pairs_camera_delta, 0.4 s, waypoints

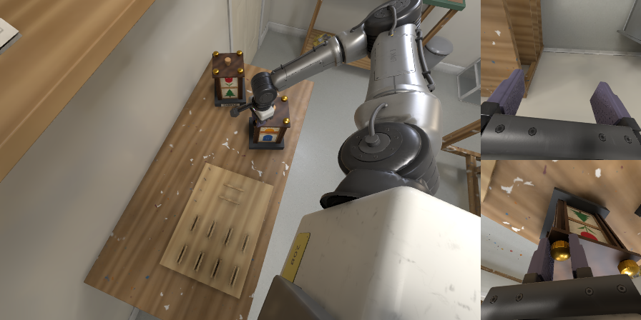R 73 -160 756, 0 37 93, -50 -81 32, 25. L -346 639 366, 0 37 93, -46 82 -33, 94. Base. Head -62 68. Camera 862, 0 -37 -93

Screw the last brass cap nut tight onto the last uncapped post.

R: position x=+0 y=+0 z=+0 rotation rx=+0.0 ry=-7.9 rz=-19.9 grip=+15 | L: position x=+0 y=+0 z=+0 | base forward=+0 left=+0 turn_left=+0.0
